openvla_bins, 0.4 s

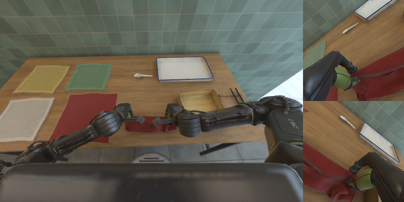R 88 85 576, -8 51 86, -3 -86 51, 7, tips 16 32 125, 24 53 126, 9 54 126, -10 43 56, -22 42 51. L -111 84 577, 9 51 85, 3 86 -52, 3, tips 15 -33 126, 25 -52 126, 7 -50 125, -10 -43 56, -22 -42 51. Base. Head 0 57. Camera 577, 0 -54 -84

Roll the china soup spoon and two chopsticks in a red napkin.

128 125 127 130 127 128 0 128 130 127 128 128 128 128 128 128 128 128 128 128 128 128 128 125 127 130 128 128 0 129 126 127 127 129 127 128 129 128 128 128 128 128 128 128 128 128 128 128 128
